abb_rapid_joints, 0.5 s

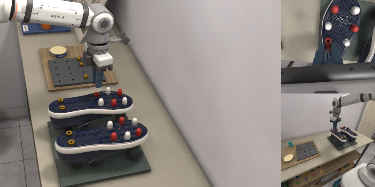R joints -10 8 98 0 74 -3, 514 76 969, 0 0 -100, 21 -98 0, 14. Torso joints 294. Base. Camera 281 -868 1663, 30 74 -60, 95 -31 10
MoveAbsJ [-9.6,8.0,97.6,-0.2,74.3,-2.6], vmax, fine, tool0;
g_MoveTo 14.2;
Set_torso [294.3];
Set_base [0.0,0.0,0.0];

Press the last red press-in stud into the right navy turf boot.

MoveAbsJ [-9.5,8.1,98.2,-0.3,73.6,-2.6], vmax, fine, tool0;
g_MoveTo 0.2;
